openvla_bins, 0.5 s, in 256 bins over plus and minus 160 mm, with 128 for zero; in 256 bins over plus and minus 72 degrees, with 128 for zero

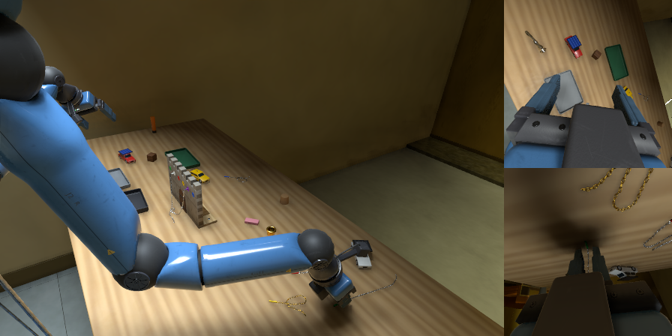R 209 302 771, 40 66 64, -49 -43 76, 18. L -530 -164 1136, 21 39 90, 96 -25 -11, 94. Base. Camera 1455, 2 -88 -48

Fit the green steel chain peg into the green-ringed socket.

132 130 131 111 113 154 49 128 128 128 128 128 128 255 128 128 128
